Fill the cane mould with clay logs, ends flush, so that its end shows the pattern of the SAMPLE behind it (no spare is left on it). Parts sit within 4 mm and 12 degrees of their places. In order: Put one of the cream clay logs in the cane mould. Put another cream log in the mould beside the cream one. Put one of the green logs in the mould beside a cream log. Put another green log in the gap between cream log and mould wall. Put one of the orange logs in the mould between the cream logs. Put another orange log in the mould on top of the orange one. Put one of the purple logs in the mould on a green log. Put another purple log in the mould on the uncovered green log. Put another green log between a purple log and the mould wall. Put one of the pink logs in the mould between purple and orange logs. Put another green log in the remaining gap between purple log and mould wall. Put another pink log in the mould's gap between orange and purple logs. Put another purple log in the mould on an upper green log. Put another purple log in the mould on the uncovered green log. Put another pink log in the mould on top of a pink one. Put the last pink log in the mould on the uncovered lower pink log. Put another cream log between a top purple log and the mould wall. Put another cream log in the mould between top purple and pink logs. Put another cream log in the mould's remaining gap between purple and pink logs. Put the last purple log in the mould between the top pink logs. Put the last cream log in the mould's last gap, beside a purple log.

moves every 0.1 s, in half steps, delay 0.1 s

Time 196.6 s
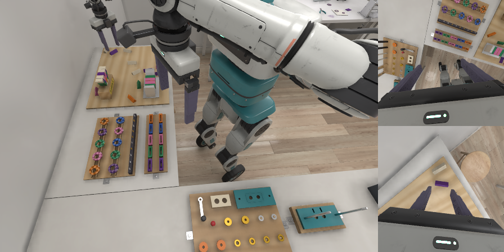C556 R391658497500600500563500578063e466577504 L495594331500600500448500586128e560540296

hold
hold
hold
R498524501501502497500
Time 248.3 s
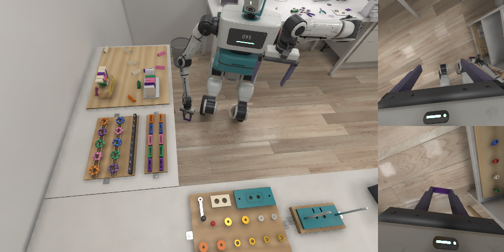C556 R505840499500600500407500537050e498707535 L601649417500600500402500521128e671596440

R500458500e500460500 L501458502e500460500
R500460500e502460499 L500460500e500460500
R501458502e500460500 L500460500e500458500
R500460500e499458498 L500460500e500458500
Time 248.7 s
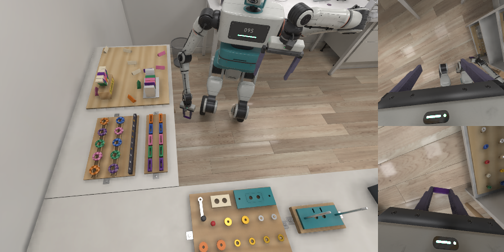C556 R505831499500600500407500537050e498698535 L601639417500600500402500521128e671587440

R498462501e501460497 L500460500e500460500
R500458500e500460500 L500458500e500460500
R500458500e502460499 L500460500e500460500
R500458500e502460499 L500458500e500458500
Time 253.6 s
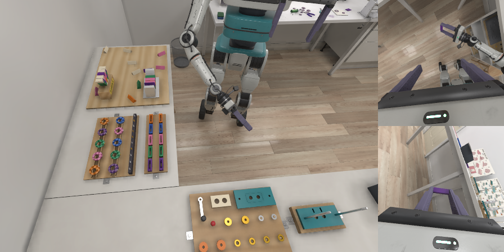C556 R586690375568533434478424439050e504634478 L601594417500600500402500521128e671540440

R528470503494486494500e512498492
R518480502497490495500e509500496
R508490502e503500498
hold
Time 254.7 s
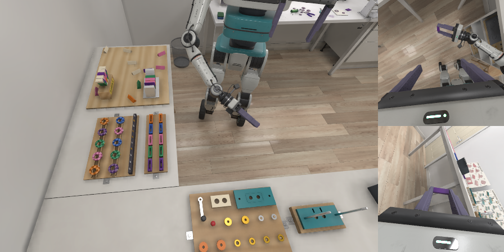C556 R591683376576528441481423440050e507633475 L601594417500600500402500521128e671540440

R498482504502490503500
R498476504502488503500
R498472508503486505500
R496468512504484507500
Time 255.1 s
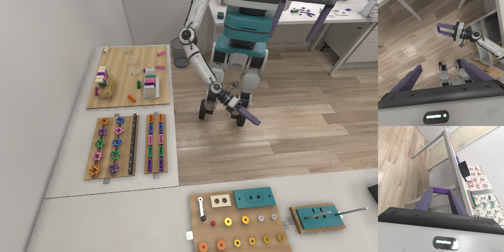C556 R591679377579530446487423437050e503627472 L601594417500600500402500521128e671540440

R496462515504480507500
R494458521506476508500e478446478
R490454528506470513500e480442477
R487450538506464516500
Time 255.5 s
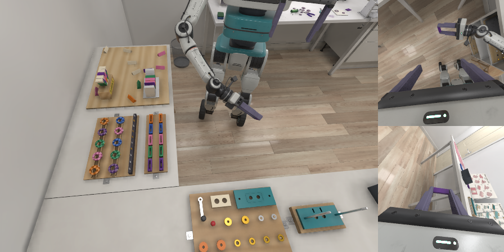C556 R590671380584536459501425434050e498616467 L601594417500600500402500521128e671540440

R480450547507458517500
R475452553506456520500
R471458558503452522500
R465462564501448523500
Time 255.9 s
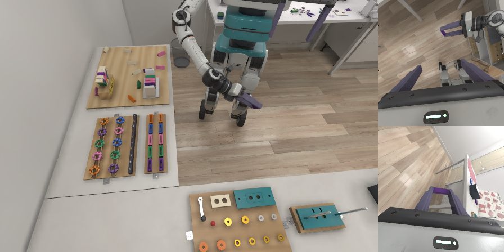C556 R586661390586549486530430435050e495602462 L601594417500600500402500521128e671540440

R455466570500444526500e512452485
R440468580495436529500e512452485
R415470597487420535500e503446491
R390472609480410539500e483438504
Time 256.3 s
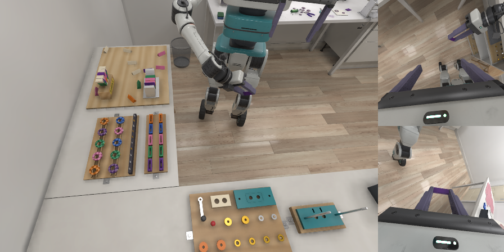C556 R575653405573566519567439457050e496590458 L601594417500600500402500521128e671540440

R386478600478416536500e468442517
R397484580477432527500e456456527
R409490565480444520500
R418490557479452516500
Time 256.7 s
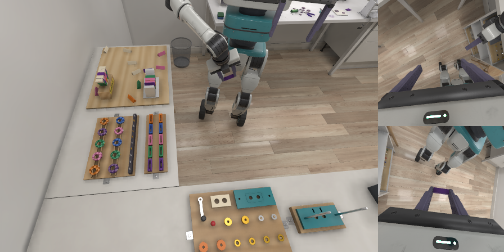C556 R552648426534586538590458514050e489578462 L601594417500600500402500521128e671540440

R422490552479458512500
R422490549479462509500
R423488546479466509500
R426488544479470509500
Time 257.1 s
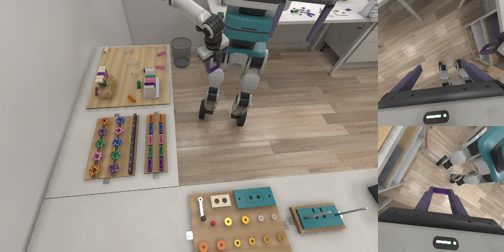C556 R533646437513594531583473549050e476571473 L601594417500600500402500521128e671540440

R429488542481474508500
R436486540483478504500
R442486536485482503500
R447488533487484502500
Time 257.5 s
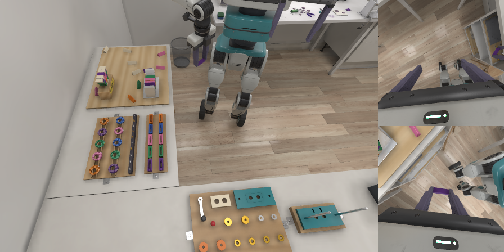C556 R518643446503599517572486568050e464569489 L601594417500600500402500521128e671540440

R454488528489488502500
R459488525489490502500
R466490520491492501500e485500553
R472492519493494500500e487502549
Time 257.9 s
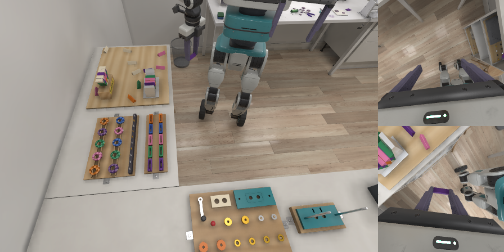C556 R507640453501600507565494576050e457571505 L601594417500600500402500521128e671540440

R475492517494494502500e492502539
R480494513496496501500
R485494510496498501500
R490496507
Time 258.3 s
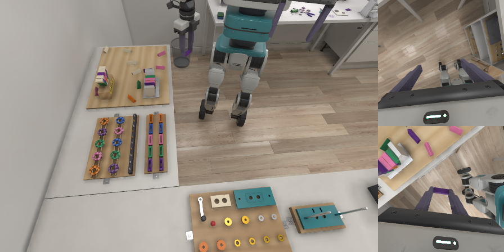C556 R501639456500600502562498579050e455571514 L601594417500600500402500521128e671540440

R495498503
hold
hold
hold
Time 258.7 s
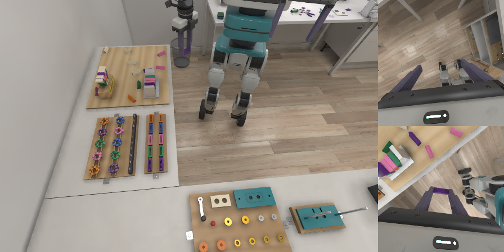C556 R500638457500600501561500579050e454572517 L601594417500600500402500521128e671540440

B504500501
B513500503
B523500506
B533500508
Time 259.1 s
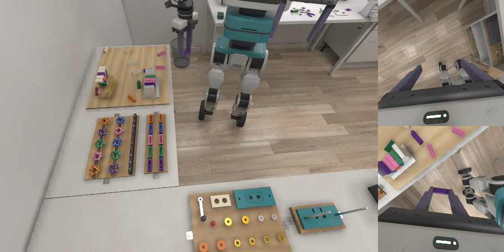C556 R500638454500600500561500579050e454572514 L601593414500600500402500520128e671540438

R499502498 B541500510
B548501512
B555501513
B560501514
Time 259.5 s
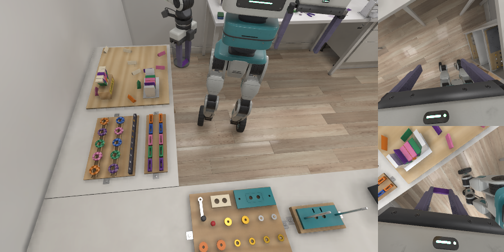C556 R498638432500600500558500581050e451572493 L601594396500600500401500517128e670540423

B564501516
B566501517
B567501516
B566501516
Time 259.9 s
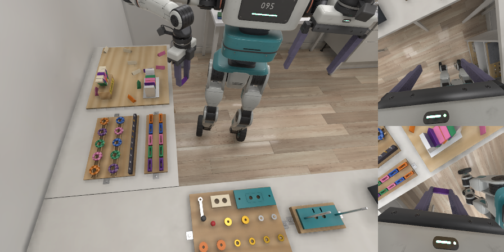C556 R498638399500600501554499584050e448572459 L602594368500600500401500512128e670540400

B564501516
B561501515
B556501514
B550500512
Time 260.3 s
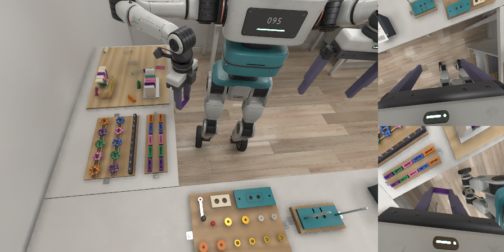C556 R499638367500600501550499586050e446572424 L604594340500600500400500507128e671540375

B543500511
B535500509
B526500506
B516500504
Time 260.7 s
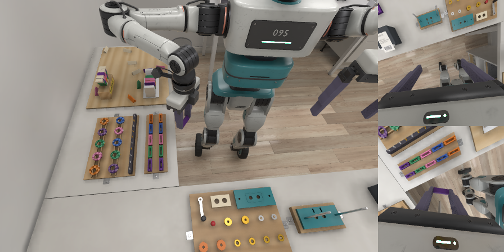C556 R500638346500600501548499588050e446572399 L606594323500600500400500504128e672540359

B507500501
B501500496
B501500487
B503500478
